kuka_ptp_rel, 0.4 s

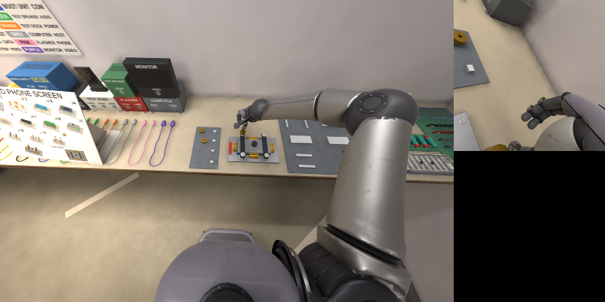R joints 116 22 38 89 82 23 -123, 597 -49 68, 0 0 -100, 94 35 0, 30, tips 15 24 103, 20 66 105, 6 66 105, -8 34 55. Torso joints 764. Base. Head 2 58. Camera 122 3 598, 53 2 -85, 4 -100 0

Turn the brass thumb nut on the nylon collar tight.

PTP_REL {A1 0.34, A2 -1.58, A3 0.88, A4 1.99, A5 -3.90, A6 1.60, A7 5.86}
GRIP(49.2)
SET_thumb({thumb_x -1.5, thumb_y -8.8, thumb_z 0.1})
